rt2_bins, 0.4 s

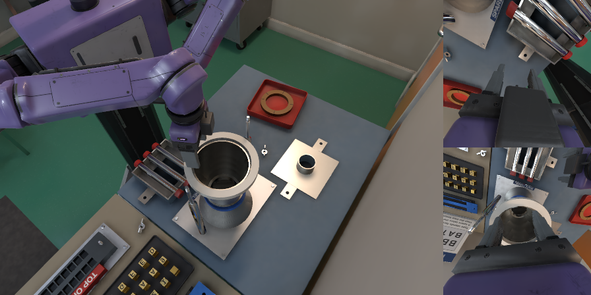R 487 -14 290, 1 0 -100, -65 76 0, 62. L 322 75 111, 0 0 -100, -82 -57 0, 52. Base. Camera 805 -171 823, -45 31 -84, 65 76 -6

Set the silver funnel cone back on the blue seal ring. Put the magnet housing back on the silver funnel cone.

0 88 90 100 129 128 184 96 122 119 115 128 128 93 115 128 128 128
